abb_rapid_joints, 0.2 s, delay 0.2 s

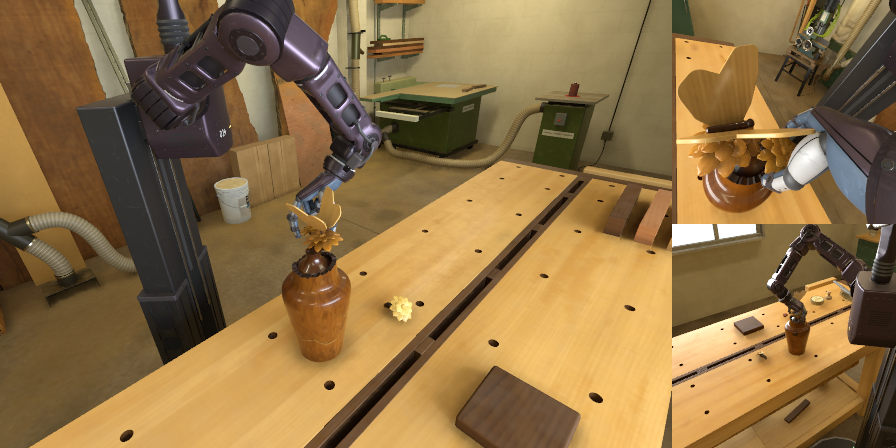R joints -57 144 24 107 127 -77 -131, 352 -280 269, 2 -32 -95, -100 8 -5, 53, tips 12 6 104, 20 71 106, 6 72 106, -9 36 47, -18 35 43. Torso joints 930. Camera 413 -886 607, -3 88 -47, 100 1 -4
MoveAbsJ [-57.4,144.5,23.6,107.4,126.9,-76.8,-131.0], vmax, fine, tool0;
g_MoveTo 53.2;
Set_thumb [12.3,5.9,104.3];
Set_index [19.8,71.2,105.7];
Set_middle [5.6,72.3,105.5];
Set_ring [-8.9,35.9,46.9];
Set_little [-18.4,34.9,42.6];
Set_torso [930.2];

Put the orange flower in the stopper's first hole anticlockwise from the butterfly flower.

MoveAbsJ [-57.7,144.0,23.8,106.0,128.4,-77.3,-130.3], vmax, fine, tool0;
g_MoveTo 38.3;
Set_thumb [12.1,15.3,104.1];
Set_index [19.2,65.4,105.3];
Set_middle [5.6,68.3,104.3];
Set_ring [-9.1,36.1,46.8];
Set_little [-18.1,34.9,42.6];
